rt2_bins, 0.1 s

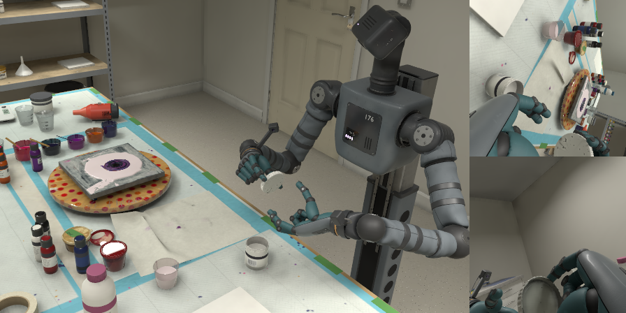R 439 -8 227, 8 96 -26, 82 8 57, 40, tips 15 9 124, 16 84 125, 6 45 63, -10 43 56, -22 41 51. L 445 64 208, -8 -96 26, -57 26 78, 84, tips 15 2 124, 24 -96 126, 6 -97 125, -10 -40 66, -21 -39 59. Camera 1196 814 873, -54 -70 -46, -80 60 4

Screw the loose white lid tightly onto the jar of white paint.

0 128 128 128 128 128 128 187 128 128 128 128 128 128 128 128 128 128 128 128 128 128 128 127 119 131 128 128 128 61 128 122 128 128 131 128 128 131 128 128 128 127 128 128 128
